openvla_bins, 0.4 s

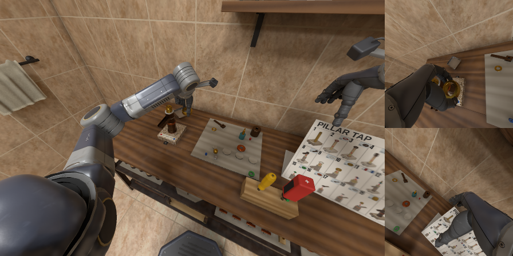R 402 -54 379, 0 72 70, 31 -66 68, 96, tips 15 -12 123, 21 106 124, 4 106 125, -13 107 122, -28 104 102. L -25 -87 624, 0 72 69, 20 68 -71, 42, tips 15 -17 124, 24 -74 125, 6 -75 125, -10 -43 56, -22 -41 51. Base. Head 18 44. Camera 613, 0 -72 -70

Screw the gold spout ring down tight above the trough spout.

128 128 128 128 128 128 255 128 128 128 128 128 128 128 128 128 128 128 128 128 128 128 80 101 147 129 86 89 73 128 128 128 128 128 128 128 128 128 128 128 128 128 128 128 128 128 128 128 128
